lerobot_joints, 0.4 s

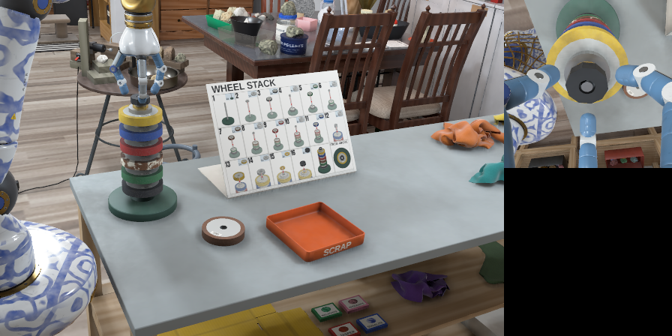R joints -44 14 20 84 -4 83 80, 274 383 298, 0 1 -100, 96 -27 -1, 60, tips 0 -38 147, 32 19 146, -33 19 147. Torso joints 533. Base. Camera 477 -881 732, 4 90 -44, 100 -2 6
{"j1.pos": -44.3, "j2.pos": 13.8, "j3.pos": 20.3, "j4.pos": 83.9, "j5.pos": -4.3, "j6.pos": 82.9, "j7.pos": 80.5, "grip.pos": 42, "thumb_x.pos": 0.0, "thumb_y.pos": -38.0, "thumb_z.pos": 146.6, "index_x.pos": 32.4, "index_y.pos": 18.9, "index_z.pos": 146.4, "middle_x.pos": -32.6, "middle_y.pos": 19.0, "middle_z.pos": 146.8, "t1.pos": 532.9, "forward.pos": 0.0, "left.pos": 0.0, "turn_left.pos": 0.0}

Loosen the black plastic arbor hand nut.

{"j1.pos": -44.3, "j2.pos": 14.0, "j3.pos": 20.1, "j4.pos": 86.9, "j5.pos": -4.4, "j6.pos": 79.7, "j7.pos": 81.4, "grip.pos": 28, "thumb_x.pos": 0.0, "thumb_y.pos": -26.4, "thumb_z.pos": 144.6, "index_x.pos": 20.8, "index_y.pos": 11.8, "index_z.pos": 144.0, "middle_x.pos": -19.2, "middle_y.pos": 11.3, "middle_z.pos": 143.4, "t1.pos": 532.9, "forward.pos": 0.1, "left.pos": -0.1, "turn_left.pos": 0.0}
